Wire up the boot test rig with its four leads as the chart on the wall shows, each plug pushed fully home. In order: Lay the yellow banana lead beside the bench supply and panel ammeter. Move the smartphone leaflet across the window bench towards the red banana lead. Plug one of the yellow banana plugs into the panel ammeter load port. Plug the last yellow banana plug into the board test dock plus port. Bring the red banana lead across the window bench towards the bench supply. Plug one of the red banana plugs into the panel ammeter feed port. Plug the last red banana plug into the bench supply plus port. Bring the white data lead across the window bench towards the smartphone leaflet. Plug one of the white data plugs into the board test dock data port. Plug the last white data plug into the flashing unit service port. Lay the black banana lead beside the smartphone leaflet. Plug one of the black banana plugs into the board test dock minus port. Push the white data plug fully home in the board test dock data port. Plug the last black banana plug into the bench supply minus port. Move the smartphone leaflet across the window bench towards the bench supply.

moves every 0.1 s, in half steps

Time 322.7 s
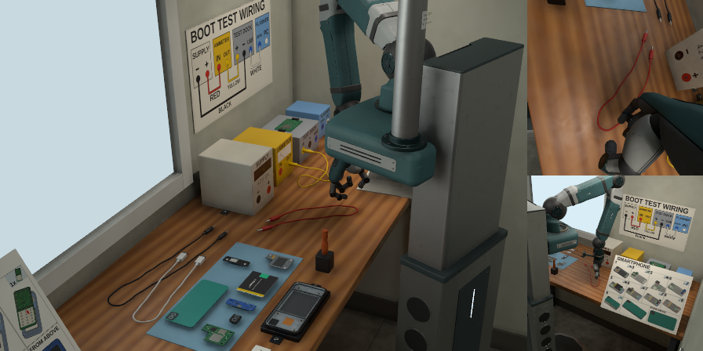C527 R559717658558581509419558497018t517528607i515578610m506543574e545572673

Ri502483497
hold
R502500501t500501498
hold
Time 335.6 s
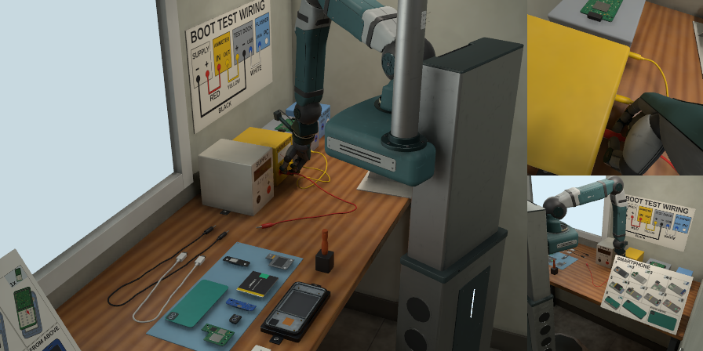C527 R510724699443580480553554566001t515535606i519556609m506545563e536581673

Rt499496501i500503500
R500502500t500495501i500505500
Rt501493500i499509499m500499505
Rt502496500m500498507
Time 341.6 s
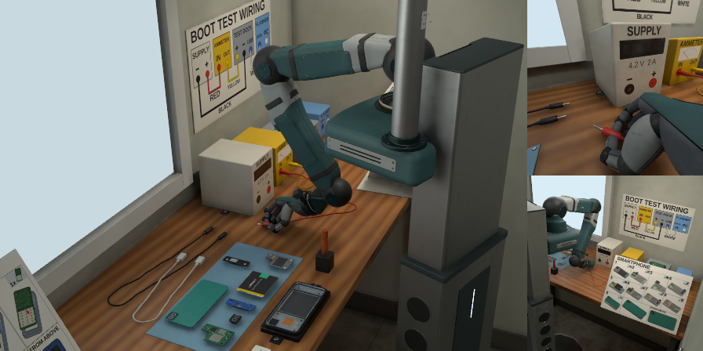C527 R495733637434572479468499595000t519534605i520555607m506544571e503621644

Rt499507497i500491496m500500497
Rt499507497m500500497
hold
Rt500508496m500500497
R502492501t501512494i503487493m500500497
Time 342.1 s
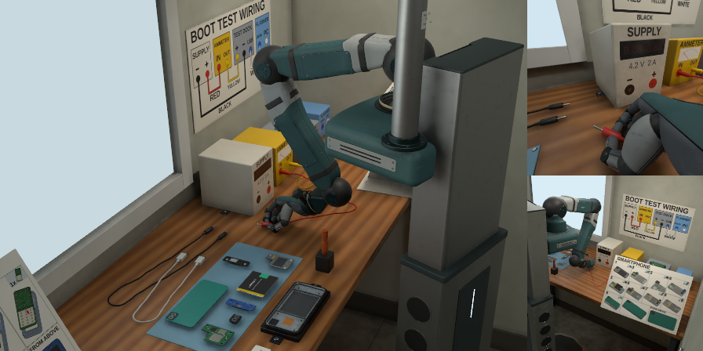C527 R495733637434572479468498595000t519534606i519555607m506544567e503621644

R504470502498502499500t501516491i504485490m500500497
R507446513492508498500t501514493i503485491m500501497
R512432529481520492500t500510495i502489494
R520434547471530487500t500507496i502491495m500501498
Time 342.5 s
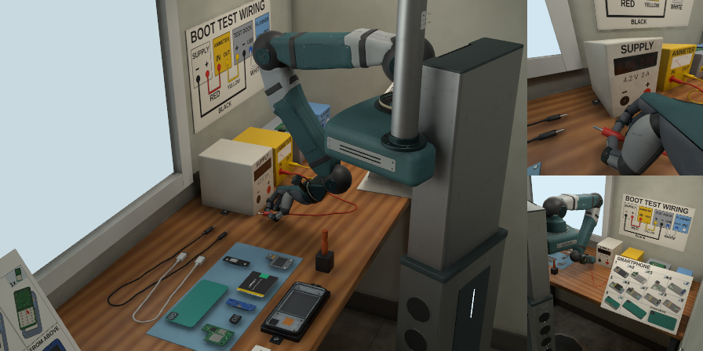C527 R496724640434572479474505597000t518535606i519555608m506544563e503610647

R526442559465538486500
R530460563463544485500
R532482564461546484500t501509495i500489493
R532506564461546484500t502511495i501488492
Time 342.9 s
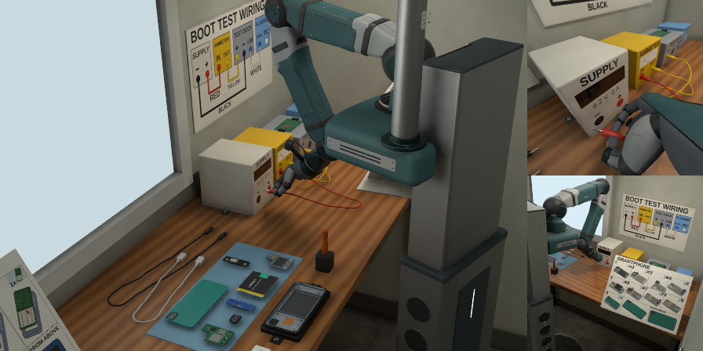C527 R502715652435573479505531595000t518535606i521555608m506545562e512587655

R532530564463546485500t502512494i500486491
R529542561466544487500t503514492i500485489
R528542553473538488500t503516491i503484488
R522530539482526491500i503484489
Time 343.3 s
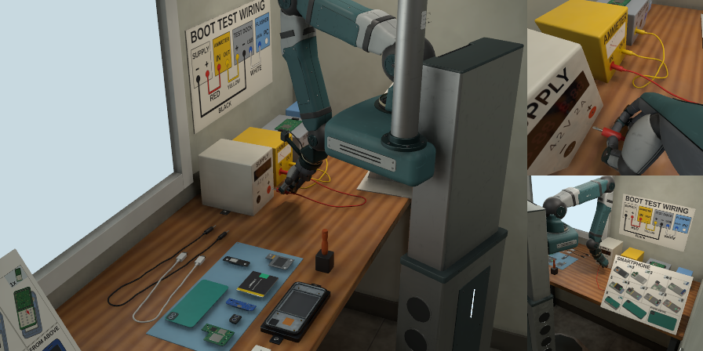C527 R507722663435574481535551578000t518535606i519554608m506545562e520584662

R514514521491512495500
Rt502514493i503486491
Rt501509495i502489493
R502500501t501506497i501492495
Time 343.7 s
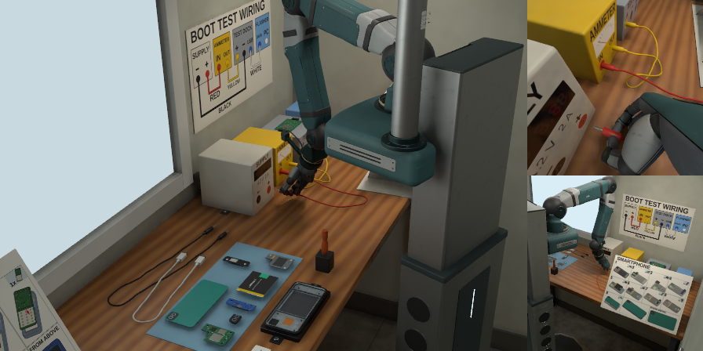C527 R509724666436575482541553574000t518535606i519555608m506545562e522584664

Ri501492495
hold
R502500501
hold
